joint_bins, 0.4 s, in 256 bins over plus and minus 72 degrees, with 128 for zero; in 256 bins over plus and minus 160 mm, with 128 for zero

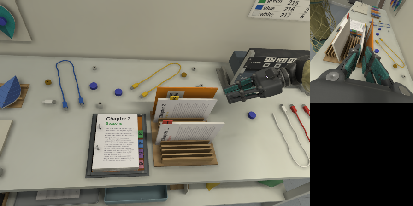R joints 104 16 42 53 3 -92 63, 867 -46 986, -56 63 -54, 76 64 -4, 15. Torso joints 638. Camera 306 -67 1522, 53 29 -80, 60 -79 11

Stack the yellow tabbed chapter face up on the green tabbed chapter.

129 127 127 130 126 131 125 34 128
